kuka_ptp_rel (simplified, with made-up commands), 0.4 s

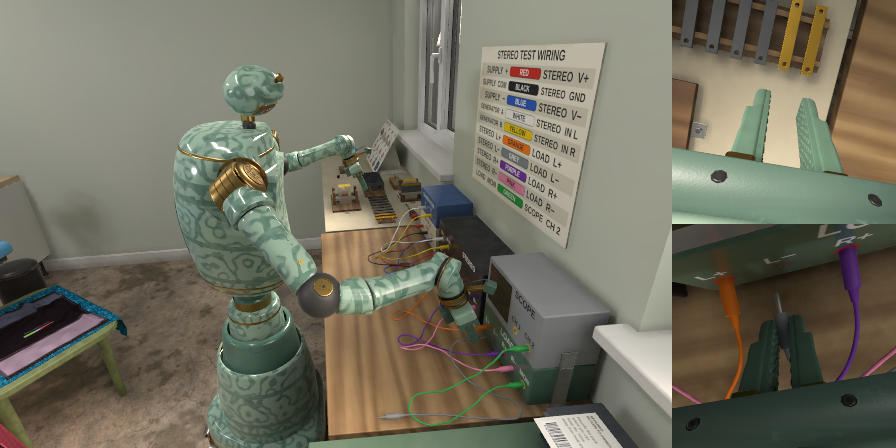R joints 47 42 -42 78 68 -80 45, 606 -357 44, 40 0 -92, -1 -100 0, 10. L joints 2 60 17 109 91 -101 40, 444 505 160, 39 1 -92, 1 -100 -1, 23. Torso joints 312. Base. Camera 272 -1104 707, 2 91 -41, 100 -5 -7

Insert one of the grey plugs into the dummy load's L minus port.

R: PTP_REL {A1 2.26, A2 -1.66, A3 0.24, A4 -5.31, A5 0.43, A6 1.11, A7 -3.90}
R: GRIP(0.0)
